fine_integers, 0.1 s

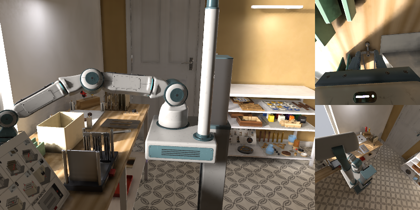R 690 372 77, -1 29 -96, -100 -1 0, 36. Base. Camera 37 1153 623, 8 -95 -29, -100 -9 1
69026,37189,7683,-20711,20595,3104,3554,0,0,0

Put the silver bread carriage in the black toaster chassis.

68982,40272,5605,-19897,19758,4304,3554,-3,0,-2
